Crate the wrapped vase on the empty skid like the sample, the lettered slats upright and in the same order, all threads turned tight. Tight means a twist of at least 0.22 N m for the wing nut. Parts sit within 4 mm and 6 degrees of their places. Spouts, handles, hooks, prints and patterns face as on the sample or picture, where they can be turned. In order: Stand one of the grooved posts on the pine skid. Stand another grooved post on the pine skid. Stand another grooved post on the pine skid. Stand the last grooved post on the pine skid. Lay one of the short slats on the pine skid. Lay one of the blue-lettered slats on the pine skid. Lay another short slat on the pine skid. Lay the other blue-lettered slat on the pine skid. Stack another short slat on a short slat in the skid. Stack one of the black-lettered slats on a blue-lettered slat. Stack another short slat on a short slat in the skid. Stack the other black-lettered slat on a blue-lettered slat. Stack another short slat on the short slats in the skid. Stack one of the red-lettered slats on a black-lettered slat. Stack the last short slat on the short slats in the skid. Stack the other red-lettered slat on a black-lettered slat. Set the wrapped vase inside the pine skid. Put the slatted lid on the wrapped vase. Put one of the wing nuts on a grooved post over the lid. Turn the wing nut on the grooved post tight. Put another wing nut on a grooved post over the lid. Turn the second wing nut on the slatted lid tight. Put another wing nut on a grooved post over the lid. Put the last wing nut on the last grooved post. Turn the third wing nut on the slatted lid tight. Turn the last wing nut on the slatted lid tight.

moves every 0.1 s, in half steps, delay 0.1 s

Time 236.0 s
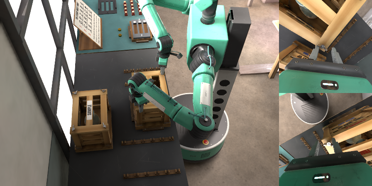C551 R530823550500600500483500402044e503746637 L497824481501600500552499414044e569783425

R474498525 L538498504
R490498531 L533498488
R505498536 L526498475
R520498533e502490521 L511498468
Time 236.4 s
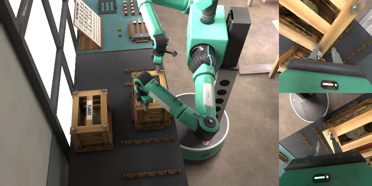C551 R525822554499600500482500402045e503746642 L503824481501600500552500414044e574785425

R530498525e504488509 L497498467e514512501
R537498510e503492495 L481498472
R539500498e504494482 L471498480
R539500490 L466498487
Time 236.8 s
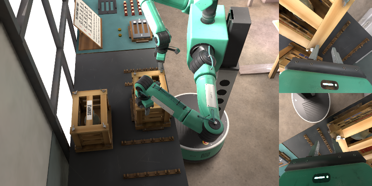C551 R531822559499600500482500402045e503743643 L501824474501600501551500414044e577786424

R533498480 L466498495
R518498473 L473496513
R503498468 L480496529
R490498471 L490496537
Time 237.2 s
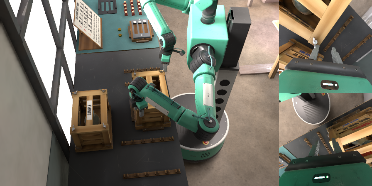C551 R536823554499600500482500402044e504743637 L495824474502600500551499414043e570783425

R478498477 L503498537
R474500488 L516498530
R476500499 L522498523
R483500494 L512500521
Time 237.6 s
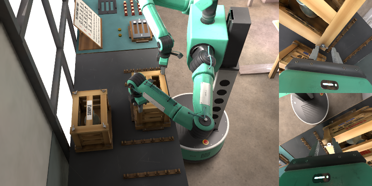C551 R532823549500600500483500402044e504745635 L495824480501600500552499414044e568782425

R492502488 L500500518
R500502490 L496500511
L499500504
hold
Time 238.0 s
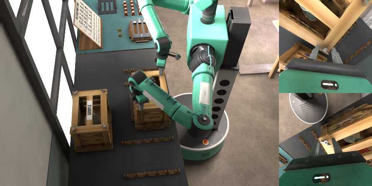C551 R529823547499600500482500402044e504746634 L495824483501600500551499414044e566781426

R504498503500500500460 L504498503500500500460
R502498502500500500460 L504498503500500500460
R502498502500500500460 L502498500500500500462
R502498502500500500490
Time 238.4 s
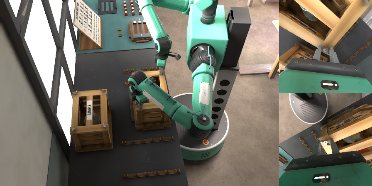C551 R530823548499600500482500402022e504746634 L496824483501600500551499414017e566781426

R502498502500500500493
R502498502500500500493
R502498502500500500493
hold
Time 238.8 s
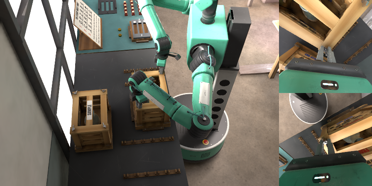C551 R529823547499600500482500402013e503746634 L496824483501600500551500414013e566781426

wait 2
R502498502500516500500 L500498500500516502500
R502498502500534500500 L500498500500536502500
R502498502500552500500 L500496500500556502500
R502498502500566500500e513472495 L500496500500570502500
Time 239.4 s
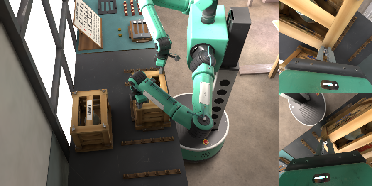C551 R529823547499600500460500408013e504744634 L496824483501600500529500404013e566781425

R502498502500572500500 L500496500500576502500
R502498502500572500500 L500496502500578502500
R502498502500574500500 L500496502500580502500
R502498502500574500500 L500496502502580502500
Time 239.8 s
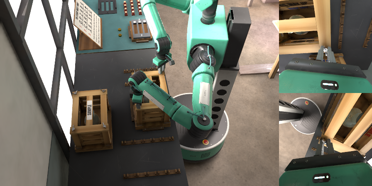C551 R529823547499600500422500437013e507739633 L496824483501600500479500402013e566781426

R502498502500572500500 L502496502502578502500
R502498502500572500500 L502496502500578500500
R502498502500574500500e521466488 L502496502500578500500
R502498502500574500500 L501496504502578500500
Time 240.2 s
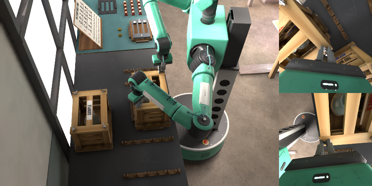C551 R529823547500600500400500495013e511731631 L496824483501600500423501437013e566781425

R502498502500572502500 L501496504502578500500
R502496502500572502500 L501496504502578502500
R502496502500572500500 L501496504502578502500
R502496502500572500500 L503496505502578500500
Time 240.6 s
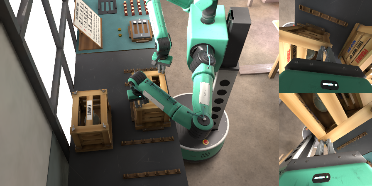C551 R529823547500600500413500549013e516724629 L495824483501600500400501491013e567781425

R502496502500574502500 L503496505500578500500
R502496502500570502500 L503496505500576500500
R502496502500552500500 L504496503500558500500
R504498503500478500500 L504498503500476500500
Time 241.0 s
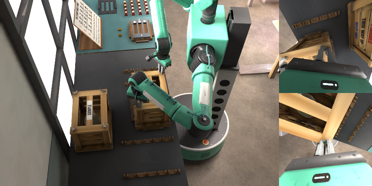C551 R529823547500600500446500584013e522719626 L495824483501600500408501540013e567781425

hold
hold
hold
hold
R504498503500514500500 L502498500500498500531
